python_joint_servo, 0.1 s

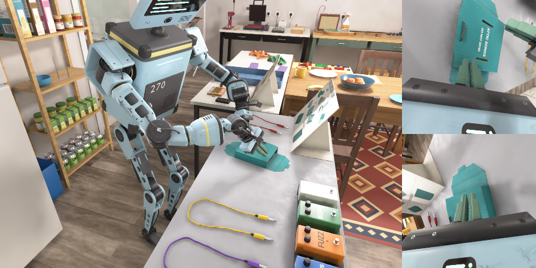R joints 73 8 -63 72 43 -54 -116, 618 65 67, 46 49 -74, -1 -83 -56, 5. L joints 49 48 -49 120 39 -61 -114, 485 169 64, 52 -37 -77, 1 -90 44, 6. Torso joints 460. Base. Camera 964 -875 716, -51 70 -50, 80 60 0
right.servo_j([1.277, 0.137, -1.104, 1.264, 0.753, -0.934, -2.016])
right.gripper.move(0.005)
left.servo_j([0.860, 0.834, -0.864, 2.088, 0.678, -1.062, -1.993])
left.gripper.move(0.006)
torso.move(0.460)
base.move(0.000, 0.000, 0.000)

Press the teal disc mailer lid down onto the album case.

right.servo_j([1.277, 0.136, -1.105, 1.260, 0.754, -0.933, -2.018])
right.gripper.move(0.008)
left.servo_j([0.877, 0.830, -0.848, 1.995, 0.864, -0.940, -2.089])
left.gripper.move(0.008)
